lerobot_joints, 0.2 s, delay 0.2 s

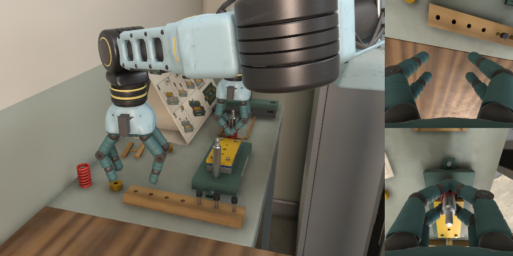R joints 80 21 -100 115 -105 81 96, 329 -6 893, 0 0 -100, -100 -1 0, 0, tips 20 0 129, 19 5 131, -19 2 129, -19 -4 130. L joints 91 71 -101 109 -93 80 -132, 440 327 935, 0 -1 -100, -98 -18 0, 57, tips 19 36 131, 19 -37 131, -19 -37 131, -19 37 131. Torso joints 728. Base. Camera 166 850 1273, 28 -87 -40, -95 -30 -1
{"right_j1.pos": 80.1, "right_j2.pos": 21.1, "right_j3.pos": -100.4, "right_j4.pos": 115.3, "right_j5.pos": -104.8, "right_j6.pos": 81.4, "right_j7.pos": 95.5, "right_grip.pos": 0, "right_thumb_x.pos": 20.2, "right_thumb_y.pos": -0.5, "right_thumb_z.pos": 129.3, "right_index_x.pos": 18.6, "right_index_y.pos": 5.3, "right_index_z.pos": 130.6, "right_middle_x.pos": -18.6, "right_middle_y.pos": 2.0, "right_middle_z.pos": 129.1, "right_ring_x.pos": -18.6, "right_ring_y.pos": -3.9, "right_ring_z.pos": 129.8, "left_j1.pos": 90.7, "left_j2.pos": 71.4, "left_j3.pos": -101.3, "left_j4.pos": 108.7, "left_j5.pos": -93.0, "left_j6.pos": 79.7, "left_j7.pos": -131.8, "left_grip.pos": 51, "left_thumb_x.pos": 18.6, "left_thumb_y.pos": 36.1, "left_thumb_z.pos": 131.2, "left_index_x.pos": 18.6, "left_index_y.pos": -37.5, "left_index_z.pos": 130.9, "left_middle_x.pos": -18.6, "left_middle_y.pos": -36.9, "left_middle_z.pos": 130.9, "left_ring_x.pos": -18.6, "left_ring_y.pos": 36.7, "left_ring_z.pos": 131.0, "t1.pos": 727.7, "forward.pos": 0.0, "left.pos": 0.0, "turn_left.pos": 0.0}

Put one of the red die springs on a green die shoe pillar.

{"right_j1.pos": 80.3, "right_j2.pos": 21.2, "right_j3.pos": -100.1, "right_j4.pos": 115.6, "right_j5.pos": -104.5, "right_j6.pos": 81.6, "right_j7.pos": 95.6, "right_grip.pos": 23, "right_thumb_x.pos": 18.7, "right_thumb_y.pos": -21.4, "right_thumb_z.pos": 130.7, "right_index_x.pos": 18.6, "right_index_y.pos": 21.8, "right_index_z.pos": 130.9, "right_middle_x.pos": -18.6, "right_middle_y.pos": 22.0, "right_middle_z.pos": 131.4, "right_ring_x.pos": -18.6, "right_ring_y.pos": -21.9, "right_ring_z.pos": 131.5, "left_j1.pos": 91.9, "left_j2.pos": 63.4, "left_j3.pos": -102.9, "left_j4.pos": 100.9, "left_j5.pos": -91.5, "left_j6.pos": 78.4, "left_j7.pos": -79.6, "left_grip.pos": 19, "left_thumb_x.pos": 18.6, "left_thumb_y.pos": 24.5, "left_thumb_z.pos": 130.2, "left_index_x.pos": 18.6, "left_index_y.pos": -22.1, "left_index_z.pos": 130.1, "left_middle_x.pos": -18.6, "left_middle_y.pos": -21.7, "left_middle_z.pos": 129.9, "left_ring_x.pos": -18.6, "left_ring_y.pos": 21.6, "left_ring_z.pos": 130.0, "t1.pos": 727.7, "forward.pos": 0.0, "left.pos": 0.0, "turn_left.pos": 0.0}
